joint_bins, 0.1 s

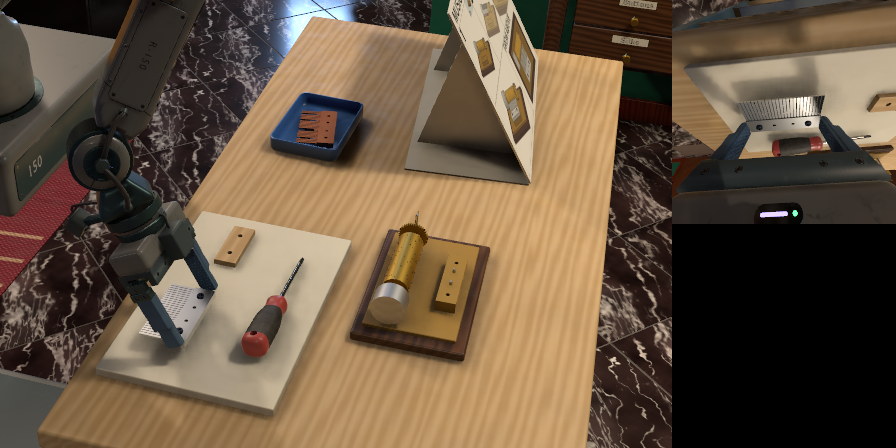R joints -5 54 -40 140 -50 -51 -146, 416 -163 44, 45 0 -89, 1 100 0, 99. Torso joints 596. Base. Camera 824 -1094 898, -20 79 -58, 96 27 4

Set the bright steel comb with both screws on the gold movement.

122 115 123 131 121 138 133 209 128 128 128 128
